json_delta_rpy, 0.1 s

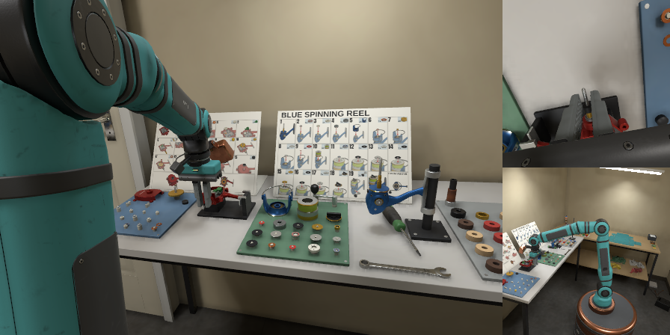R 679 178 60, -1 0 -100, -3 100 0, 14. Base. Camera -18 -216 430, 89 31 -33, 31 -95 -7

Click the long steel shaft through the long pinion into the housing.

{"arm": {"position": {"x": -1.0, "y": 9.6, "z": 10.6}, "rotation": {"roll": 0.1, "pitch": 0.0, "yaw": -2.6}}}
